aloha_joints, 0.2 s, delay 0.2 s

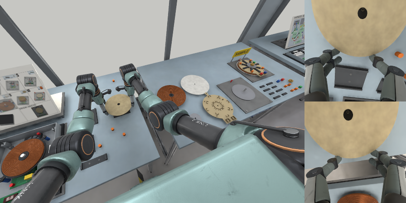R joints 48 -14 46 -7 -94 17, 638 -87 910, 0 5 -100, 99 -12 0, 68, tips 0 -42 146, 12 45 147, -12 42 147. L joints 48 -14 47 -7 -95 17, 638 92 910, 0 -4 -100, -99 -13 0, 69, tips 0 43 146, 12 -45 147, -12 -41 146. Torso joints 782. Base. Head -22 52. Camera 125 -28 1536, 57 -23 -79, -37 -93 0
[0.838, -0.246, 0.814, -0.123, -1.652, 0.298, 0.55, 0.000, 0.043, 0.146, 0.012, -0.045, 0.147, -0.012, -0.041, 0.146, 0.845, -0.250, 0.800, -0.116, -1.646, 0.298, 0.54, 0.000, -0.042, 0.146, 0.012, 0.045, 0.147, -0.012, 0.042, 0.147, 0.782, 0.000, 0.000, 0.000, -0.384, 0.908]

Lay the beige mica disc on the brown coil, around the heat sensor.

[0.849, -0.260, 0.918, -0.128, -1.768, 0.295, 0.53, 0.000, 0.042, 0.146, 0.012, -0.041, 0.147, -0.012, -0.042, 0.146, 0.858, -0.262, 0.902, -0.120, -1.760, 0.294, 0.54, 0.000, -0.043, 0.146, 0.012, 0.042, 0.147, -0.012, 0.041, 0.147, 0.782, 0.000, 0.000, 0.000, -0.383, 0.908]
